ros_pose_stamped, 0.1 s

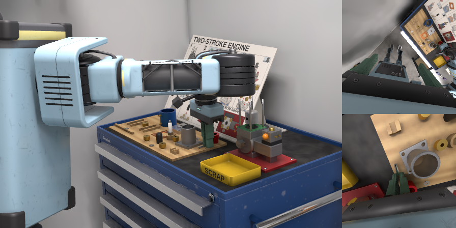R 385 -411 21, 0 -1 -100, 64 77 0, 7. L 361 -10 478, 0 0 -100, 0 -100 0, 110. Base. Camera -997 -889 558, 88 37 -29, 37 -93 -6
right_pose: {position: {x: 0.3853, y: -0.4114, z: 0.0209}, orientation: {x: 0.342, y: 0.940, z: -0.003, w: 0.003}}
right_gripper: {position: 0.0069}
left_pose: {position: {x: 0.3608, y: -0.0105, z: 0.4779}, orientation: {x: -1.000, y: 0.000, z: -0.002, w: 0.001}}
left_gripper: {position: 0.1100}
base: {forward: 0.0000, left: 0.0000, turn_left: 0.000}

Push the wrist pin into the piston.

right_pose: {position: {x: 0.3856, y: -0.4113, z: 0.0212}, orientation: {x: 0.342, y: 0.940, z: -0.003, w: 0.003}}
right_gripper: {position: 0.0002}
base: {forward: 0.0001, left: 0.0001, turn_left: 0.000}
